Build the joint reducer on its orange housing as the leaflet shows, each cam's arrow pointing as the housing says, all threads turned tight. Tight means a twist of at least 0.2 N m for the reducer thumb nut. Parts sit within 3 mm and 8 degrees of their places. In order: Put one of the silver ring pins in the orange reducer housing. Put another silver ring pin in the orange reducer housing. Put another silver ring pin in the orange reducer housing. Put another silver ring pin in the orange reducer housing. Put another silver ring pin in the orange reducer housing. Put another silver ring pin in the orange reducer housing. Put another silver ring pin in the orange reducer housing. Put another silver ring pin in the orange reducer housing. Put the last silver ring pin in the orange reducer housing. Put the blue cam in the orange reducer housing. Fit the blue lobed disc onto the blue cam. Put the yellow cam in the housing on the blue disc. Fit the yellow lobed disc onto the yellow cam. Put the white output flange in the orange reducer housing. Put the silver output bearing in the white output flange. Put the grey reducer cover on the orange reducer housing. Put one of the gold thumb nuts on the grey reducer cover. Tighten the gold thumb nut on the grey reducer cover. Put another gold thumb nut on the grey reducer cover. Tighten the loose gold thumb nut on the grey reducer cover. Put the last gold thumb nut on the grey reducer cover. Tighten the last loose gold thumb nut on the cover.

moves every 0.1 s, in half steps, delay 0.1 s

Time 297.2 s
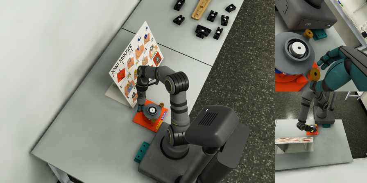C559 R523880448500600500483500402037t509514604i518563605m503563605e556781425

R516500461t503503500
R496500457
R478498462t501504500
R463500476
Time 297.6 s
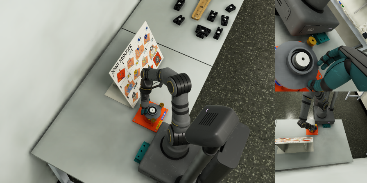C559 R527880444500600500483500402037t513514605i518563605m503563605e557779422

R453500492
R455500514t496502499
R463500532t494499500
R481502543t494496500
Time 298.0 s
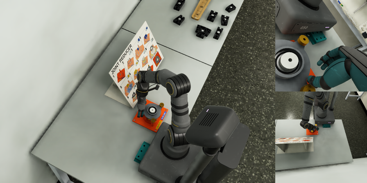C559 R522880440500600500482500402030t517521604i518563605m503563605e555779421

R500502549t494492501
R521502541t497492501
R537500528t499493501
R544498507t501495500
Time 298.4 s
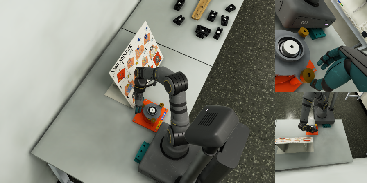C559 R520880447500600500483500402033t509517604i518563605m503563605e554782425

R542498490t503499500
R530500471t503501500
R516500461t503503500
R496500457
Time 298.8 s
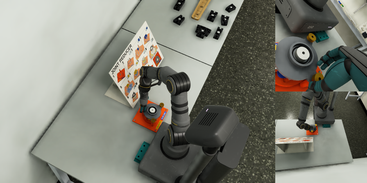C559 R526880447500600500483500402037t511513604i518563605m503563605e557780424

R478498462t501504500
R463500476
R455500491t498503500
R454500512
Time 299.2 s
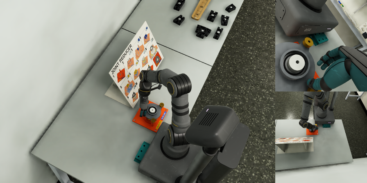C559 R525880440500600500482500402035t517515605i518563605m503563605e556778421

R462500531t493500500
R480502544t493497500
R498502550t493493500
R522502543t497493500
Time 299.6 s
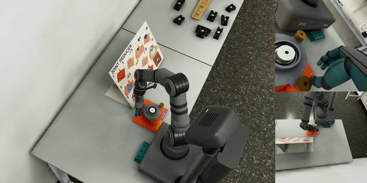C559 R520880442500600500482500402028t514523604i518563605m503563605e554780423

R534500532t499494500
R531498522t501496500
R521496519t502498500
Rt503501500
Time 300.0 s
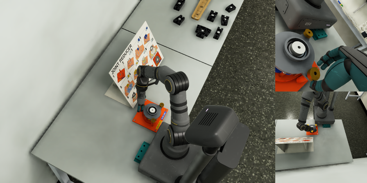C559 R523880449500600500483500402035t509515604i518563605m503563605e555782426

R504498507
hold
hold
Rt501502500i500498500m500498500
Rt501508500i500493500m500492500
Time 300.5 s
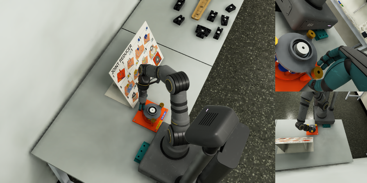C559 R524880450500600500483500402035t512515604i518563605m503563605e556782426

Rt501506501i500493501m500494501
Rt501510498i499495499m500498499
Rt500499500i500499500m500498500
Rt499500500m500495500
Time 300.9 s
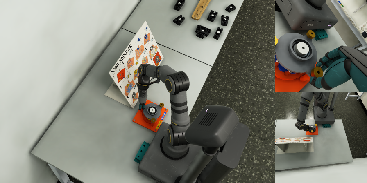C559 R524880450500600500483500402023t513521604i518557605m503557606e556782426

Rt501513497i500490498m500495499
Rt503527490i499481494m500491496
R501500502500502500500t503526490
R498500501500514500500t503526489i499481493m501491496
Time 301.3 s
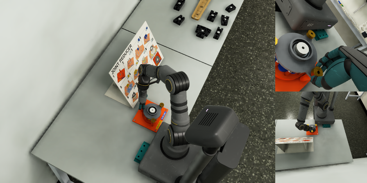C559 R524880450500600500483500402018t513524604i518555605m503555605e556782426

R498500501500530500500
R498500501500544500500t503526489
R498500501500550500500t504527488m500490496
R498500501500552500500
